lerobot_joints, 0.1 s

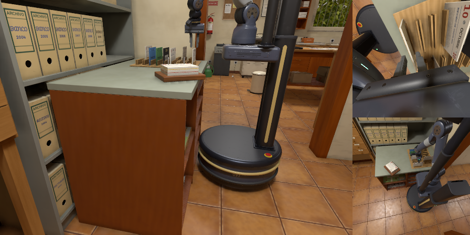R joints -30 29 115 -16 42 -53, 345 114 912, 2 -21 -98, 100 9 0, 26. Torso joints 533. Base. Camera 74 1410 968, 26 -89 -38, -96 -29 1
{"j1.pos": -29.6, "j2.pos": 29.0, "j3.pos": 115.2, "j4.pos": -16.4, "j5.pos": 42.0, "j6.pos": -52.8, "grip.pos": 24, "t1.pos": 533.0, "forward.pos": 0.0, "left.pos": 0.0, "turn_left.pos": 0.0}

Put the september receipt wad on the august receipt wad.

{"j1.pos": -29.4, "j2.pos": 31.5, "j3.pos": 115.7, "j4.pos": -17.5, "j5.pos": 39.1, "j6.pos": -51.6, "grip.pos": 16, "t1.pos": 533.0, "forward.pos": 0.0, "left.pos": 0.1, "turn_left.pos": 0.0}
